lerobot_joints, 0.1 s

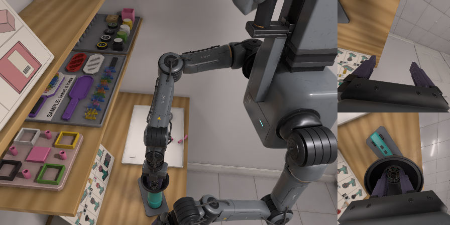R joints 87 -1 -116 79 -64 2 97, 455 36 167, 0 0 -100, -96 27 0, 33. L joints -5 0 5 120 6 -86 -11, 479 301 203, 48 6 -88, -2 100 6, 94. Torso joints 723. Base. Camera 515 698 1175, -11 -73 -67, -99 12 4
{"right_j1.pos": 87.3, "right_j2.pos": -1.5, "right_j3.pos": -116.0, "right_j4.pos": 78.6, "right_j5.pos": -64.0, "right_j6.pos": 2.4, "right_j7.pos": 97.0, "right_grip.pos": 35, "left_j1.pos": -5.2, "left_j2.pos": 0.1, "left_j3.pos": 5.3, "left_j4.pos": 119.6, "left_j5.pos": 6.3, "left_j6.pos": -85.9, "left_j7.pos": -11.4, "left_grip.pos": 100, "t1.pos": 722.8, "forward.pos": 0.0, "left.pos": 0.0, "turn_left.pos": 0.0}

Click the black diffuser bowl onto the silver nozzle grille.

{"right_j1.pos": 87.4, "right_j2.pos": -1.4, "right_j3.pos": -115.9, "right_j4.pos": 78.7, "right_j5.pos": -64.3, "right_j6.pos": 2.3, "right_j7.pos": 97.1, "right_grip.pos": 36, "left_j1.pos": -5.1, "left_j2.pos": 0.2, "left_j3.pos": 5.2, "left_j4.pos": 119.8, "left_j5.pos": 6.3, "left_j6.pos": -86.1, "left_j7.pos": -11.4, "left_grip.pos": 100, "t1.pos": 722.0, "forward.pos": 0.0, "left.pos": -0.1, "turn_left.pos": 0.0}
